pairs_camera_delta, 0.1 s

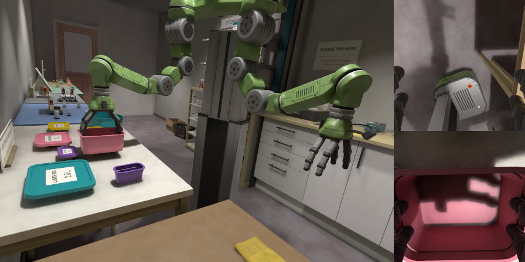R -383 6 863, -10 96 24, 82 -5 57, 121, tips 18 -69 147, 18 68 147, -18 68 147, -18 -69 147. L 398 107 654, -10 96 25, -86 4 -51, 126, tips 18 74 147, 18 -74 147, -18 -74 147, -18 74 147. Base. Camera 357, 10 -96 -24

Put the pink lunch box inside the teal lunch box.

R: position x=-13 y=-49 z=+25 rotation rx=-0.9 ry=+8.8 rz=+2.2 grip=+5 thumb thumb_x=+0 thumb_y=-8 thumb_z=-3 index index_x=+0 index_y=+9 index_z=-4 middle middle_x=+0 middle_y=+10 middle_z=-4 ring ring_x=+0 ring_y=-8 ring_z=-3 | L: position x=+0 y=+0 z=+1 rotation rx=-0.1 ry=+0.0 rz=+0.0 | base forward=+0 left=+0 turn_left=+0.0
